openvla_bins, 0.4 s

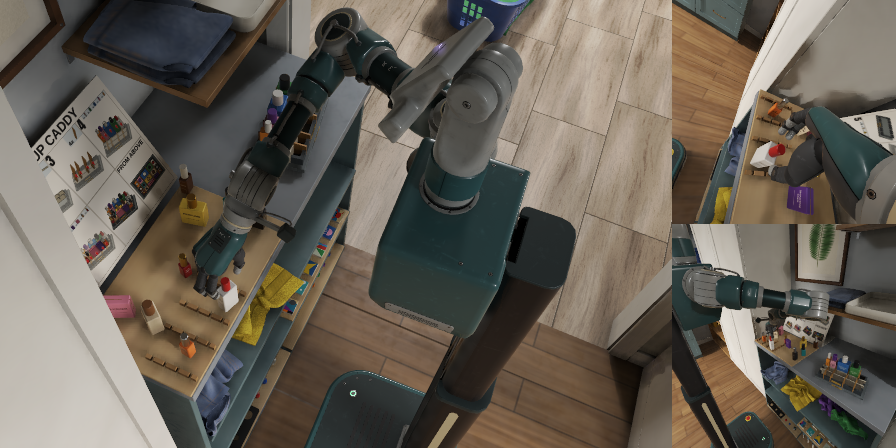R -216 110 1353, -6 54 84, -66 61 -44, 50, tips 15 14 124, 24 79 126, 6 79 125, -10 40 66, -21 39 59. Base. Camera 1321, 6 -54 -84

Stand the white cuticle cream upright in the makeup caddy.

128 133 134 128 128 128 133 128 128 128 128 128 128 128 128 128 128 128 128 128 128 128 128 128 128
